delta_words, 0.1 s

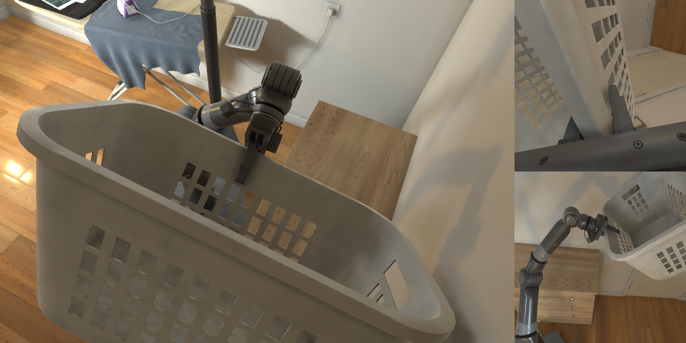R -11 607 391, -36 38 -85, 0 91 41, 25. Camera 2101, 3 83 56, 100 -3 0

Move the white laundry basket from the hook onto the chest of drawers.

R left 23 down 3 away 33 tipnear 1 ccw 5 tipright 1 close 25
